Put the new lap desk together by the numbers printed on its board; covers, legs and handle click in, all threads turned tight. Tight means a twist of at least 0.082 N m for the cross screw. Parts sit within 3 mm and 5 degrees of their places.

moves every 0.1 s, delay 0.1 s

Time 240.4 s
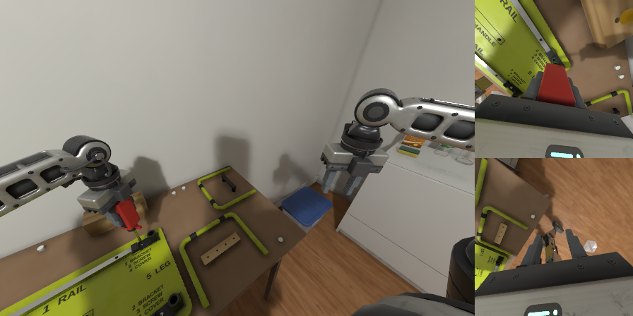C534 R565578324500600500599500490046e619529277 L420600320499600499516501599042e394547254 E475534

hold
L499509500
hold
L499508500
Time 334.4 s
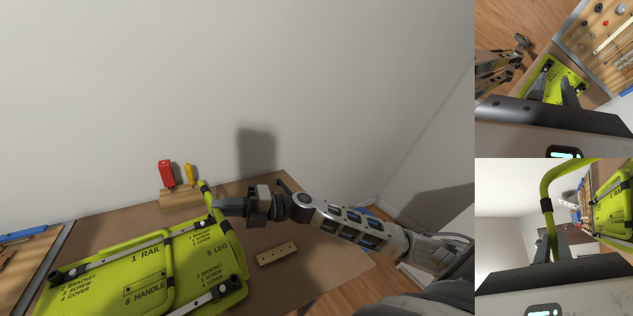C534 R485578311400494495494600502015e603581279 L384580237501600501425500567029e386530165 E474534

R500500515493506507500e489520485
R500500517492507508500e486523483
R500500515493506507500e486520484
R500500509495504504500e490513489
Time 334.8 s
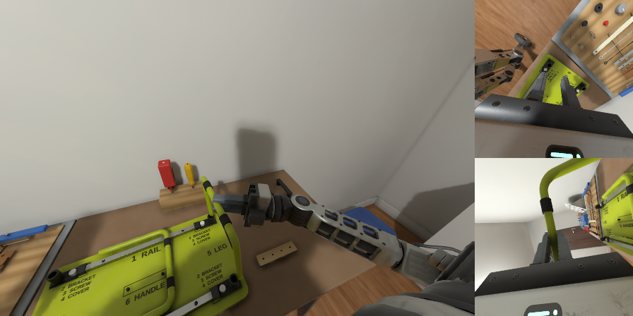C534 R485578316401486503486599494015e599587275 L384580237501600501425500567029e386530165 E474534

R500500503e496505496
Re499501499
hold
hold
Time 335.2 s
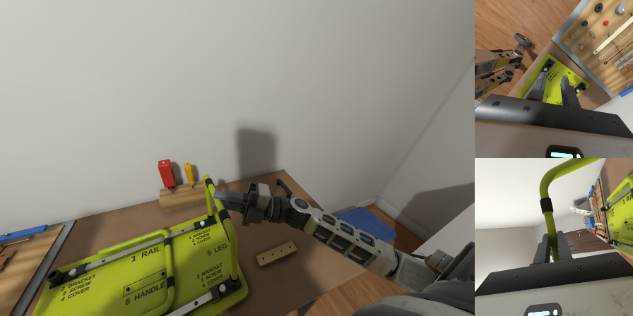C534 R485578319402483507482598490015e596591272 L384580237501600501425500567029e386530165 E474534

R499501500
R499503500
R500504500
R500504499
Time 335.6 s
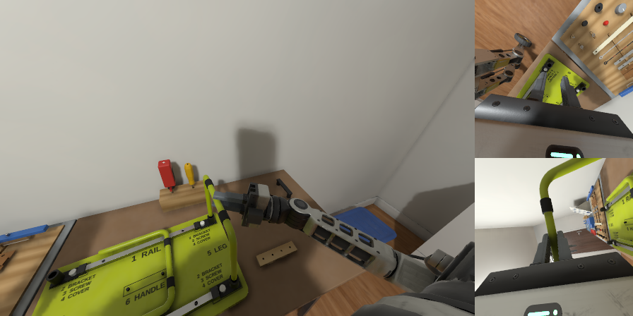C534 R484579319402483507482598490015e596591271 L384580237501600501425500567029e386530165 E474534

R500504500
R500505500
R500505500
R500505500
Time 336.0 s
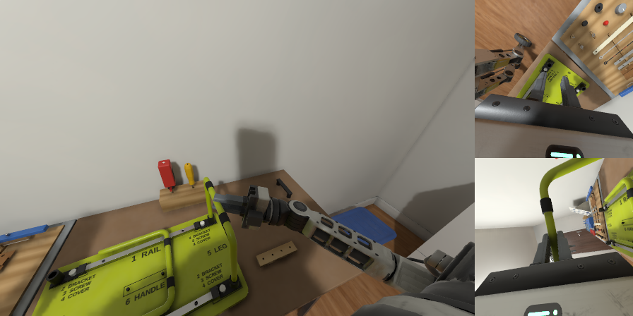C534 R484581318402483507482598490015e595592270 L384580237501600501425500567029e386530165 E475534

R500505500
R500505500
hold
hold
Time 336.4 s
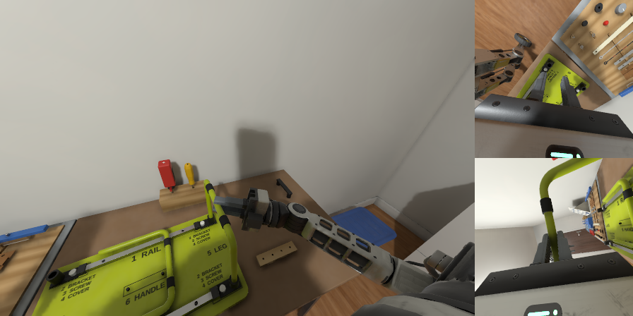C534 R484583319402483507482598490015e595593269 L384580237501600501425500567029e386530165 E475534

hold
R500500500
R500501500
R500503500
R500504500
R500505500
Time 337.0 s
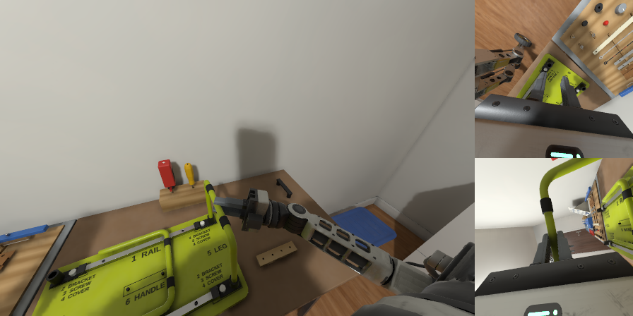C534 R484584319402483507482598491015e594593269 L384580237501600501425500567029e386530165 E475534

R500506500
R500506500
R500505500
R500505500
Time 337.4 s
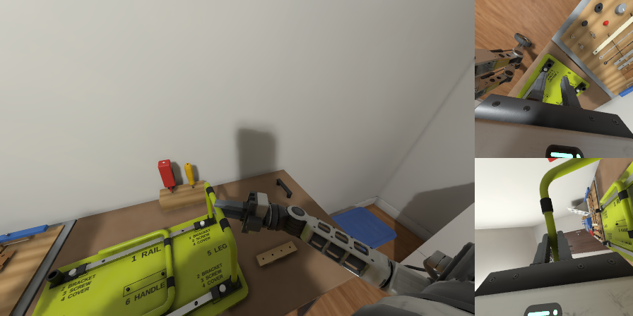C534 R484587319402483507482598490015e593594268 L384580237501600501425500567029e386530165 E475534

R500506500
R500508500500500500500
R500511501
R500513501
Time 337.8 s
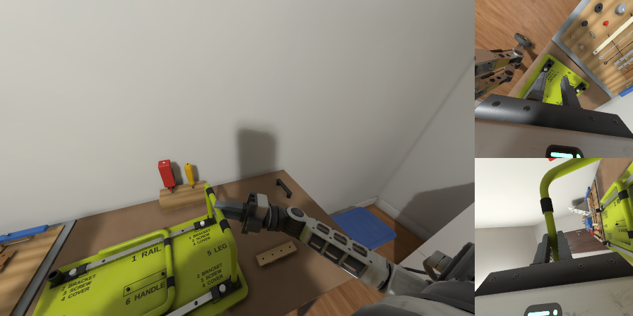C534 R484587318402481506481598491015e592595267 L384580237501600501425500567029e386530165 E474534

R500515501
R500517502
R500519502e501500500
R500501501500500498500e503497502
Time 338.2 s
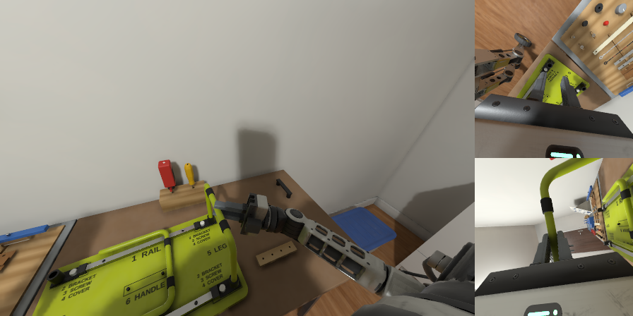C534 R484587319402479506479597491015e591596267 L384580238501600501425500567029e386530165 E474534

hold
hold
hold
hold
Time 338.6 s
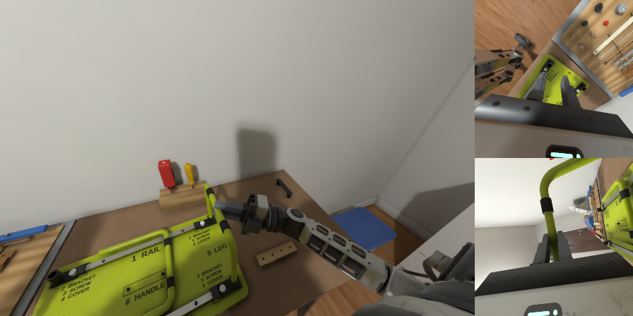C534 R484587318402480506479597491015e592596267 L384580237501600501425500567029e386530165 E475534

hold
R500500501500501497500
R500499501
R500498501
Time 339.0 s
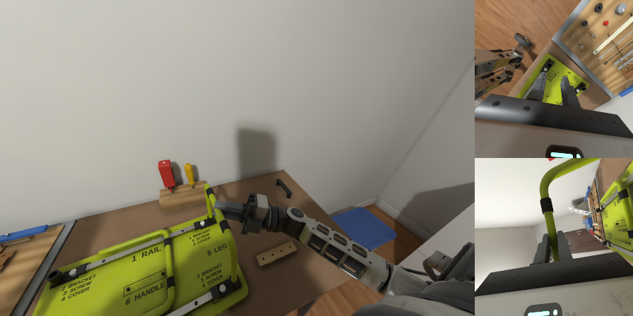C534 R484587318402482507482598491015e593595267 L384580237501600501425500567029e386530165 E474534

hold
hold
R500500501 L504510502500502500500
R500501501500500500525 L508521505500505500500
L513531509500508500500
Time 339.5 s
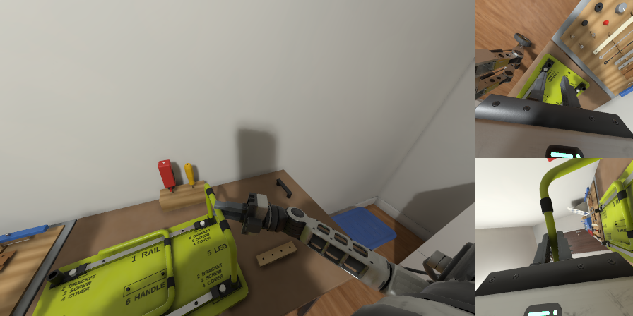C534 R484587318402482507482598491015e593595267 L385581238501600501426500567029e386530165 E475534

R502502501 L516540511500509500500
R513504499 L519546512500510500500
R525506498500500498500 L520548513500511501500
R529507498500499486500 L521549513500512501500
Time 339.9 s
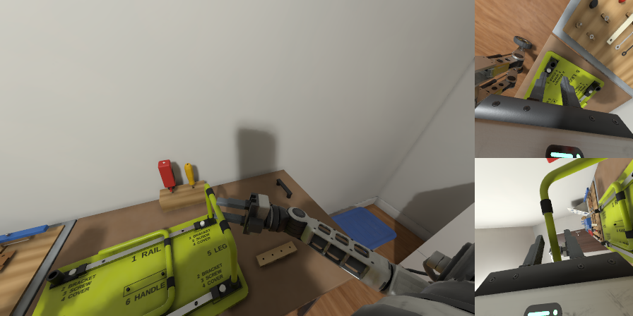C534 R487588318402482507482598491040e594594266 L392598242501600501436500577029e383533171 E475534

R528508498499498474500 L520548513500512500500
R529506497500498470500e546429528 L516541511500510500500
R531503497500499471500e536428521 L512534508500508500500
R531500496500499473500e525435513 L509527505500506500500
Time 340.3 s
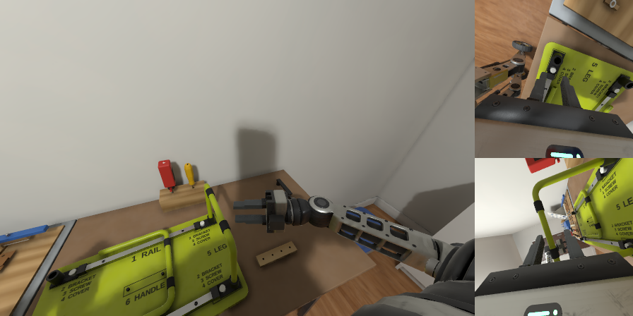C534 R500591317401514505514599491040e611573272 L400619248500600500450500587029e378542182 E474534

R529499497500498476500e515454503 L504518503500504500500
R528498498500498478500e508479493 L501512501500503501500
R530497499500499478500e505495488 L500510500500502501500
R540495502500499473500e503500490 L501507500
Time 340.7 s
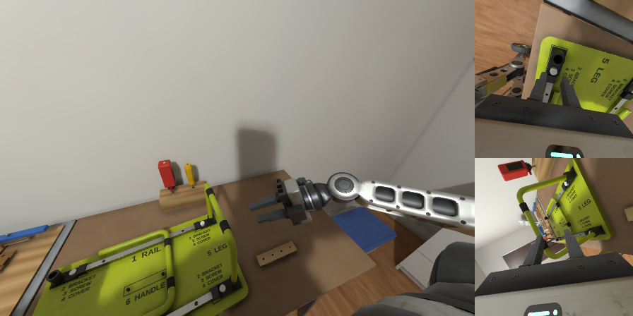C534 R513591316413550503549587492040e619553274 L402628249500600500456500590029e378547186 E475534

R554492506499499466500e502500496 L500503501501501500500
R564489509499499462500e499495507 L500500501
R568486512500499461500e498488515 L500499500500500500500
R566484513500498463500e498482518
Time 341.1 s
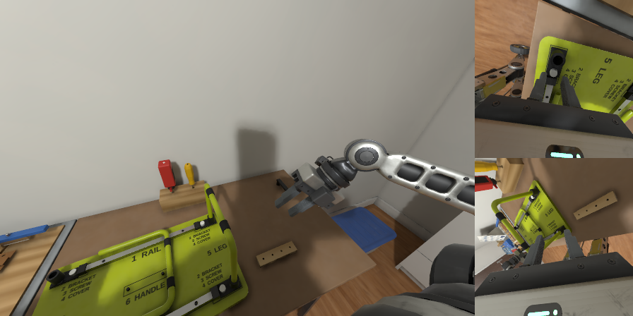C534 R534587318445584501584555493040e619552273 L402630249500600501458499591029e378548187 E474534

R562483512499498466500
R550486510499499472500
R536490507499499479500
R521494503499500488500
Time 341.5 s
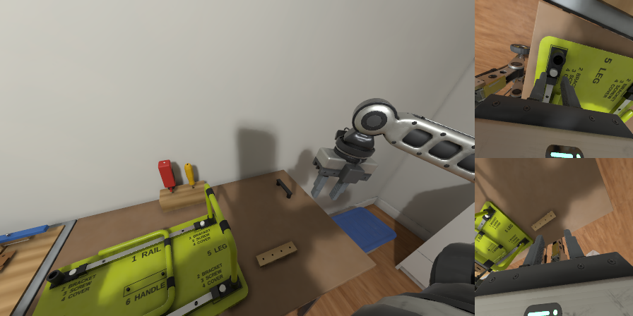C534 R561580324495600501600505495040e618544281 L403630249500600500457500590029e378548187 E474534

R509498501
R502500500500500499500
hold
hold
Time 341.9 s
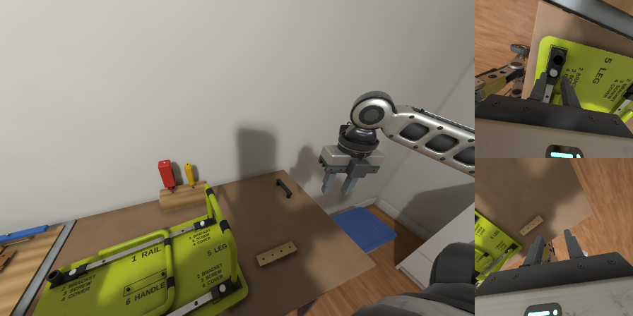C534 R565579324502600500600498495040e618543281 L403629249500600500457500590029e378548187 E475534

L499506500
L499513499
L499517499
L499516500500500499500
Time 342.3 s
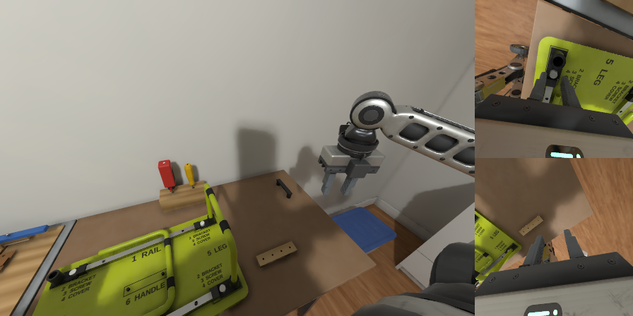C534 R565579324502600500600498495040e618543281 L402632249500600500457500591029e378549187 E474534

L500510500
hold
L500501500
L500500500500500500471
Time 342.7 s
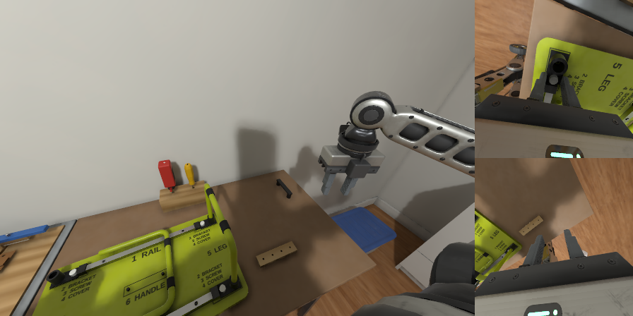C534 R565579324502600500600498495040e618543281 L402637249501600500458500591029e378551188 E475534

hold
hold
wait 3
L500499500
L499497500
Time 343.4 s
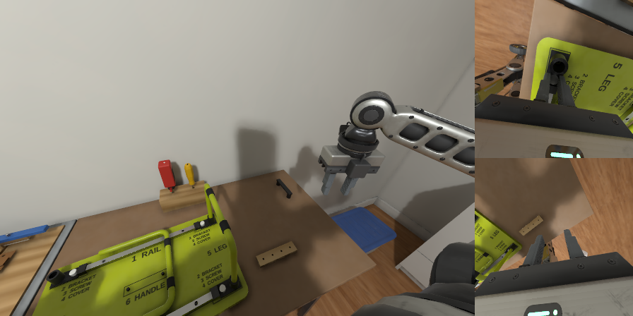C534 R565579324502600500600498495040e618543281 L402637249501600500457500591015e378551188 E474534

hold
hold
L500498500
L500500500500500501514
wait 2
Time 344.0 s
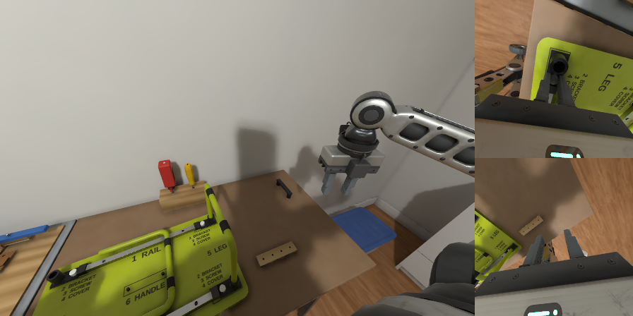C534 R565579324502600500600498495040e618543281 L402637249500600500457500591015e378551188 E474534

hold
hold
hold
hold
hold
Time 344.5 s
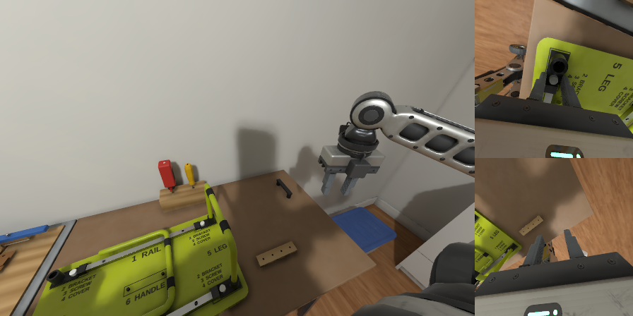C534 R565579324502600500600498495040e618543281 L402637249500600500458500591029e378551189 E475534

L500498500
L500485500
L502473502500498499511
L511472512501489497500
L521477526503478495500
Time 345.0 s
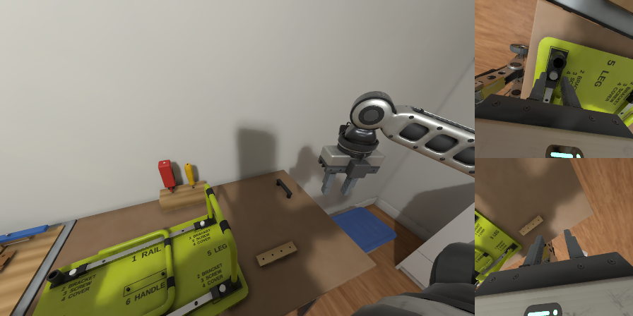C534 R565579324502600500600498495040e618543281 L402631250500600500457500590031e378549187 E475534

L531485538505471494500
L537492544506467493500e499519535
L538496547508465494500
L538497548509464495500
